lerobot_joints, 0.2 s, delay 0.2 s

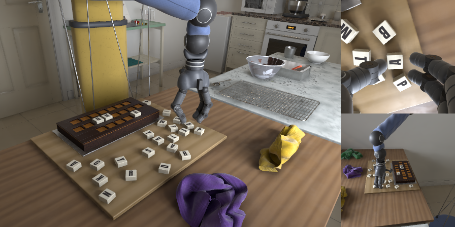R joints 72 24 -101 85 -70 -15 74, 760 -72 54, 1 1 -100, 24 97 1, 33, tips 0 -29 177, 15 27 178, -15 27 178. Torso joints 885. Base. Camera 1334 -627 475, -69 56 -46, 61 79 4
{"j1.pos": 72.1, "j2.pos": 24.0, "j3.pos": -100.7, "j4.pos": 84.7, "j5.pos": -69.8, "j6.pos": -15.3, "j7.pos": 73.5, "grip.pos": 22, "thumb_x.pos": 0.0, "thumb_y.pos": -28.8, "thumb_z.pos": 176.7, "index_x.pos": 15.2, "index_y.pos": 27.1, "index_z.pos": 178.0, "middle_x.pos": -15.2, "middle_y.pos": 27.1, "middle_z.pos": 178.3, "t1.pos": 884.9, "forward.pos": 0.0, "left.pos": 0.0, "turn_left.pos": 0.0}

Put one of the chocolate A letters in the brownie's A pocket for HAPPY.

{"j1.pos": 70.8, "j2.pos": 23.5, "j3.pos": -100.6, "j4.pos": 83.0, "j5.pos": -68.9, "j6.pos": -15.9, "j7.pos": 74.5, "grip.pos": 22, "thumb_x.pos": 0.0, "thumb_y.pos": -28.1, "thumb_z.pos": 176.6, "index_x.pos": 15.2, "index_y.pos": 27.6, "index_z.pos": 177.9, "middle_x.pos": -15.2, "middle_y.pos": 27.2, "middle_z.pos": 178.2, "t1.pos": 884.9, "forward.pos": 0.0, "left.pos": 0.0, "turn_left.pos": 0.0}
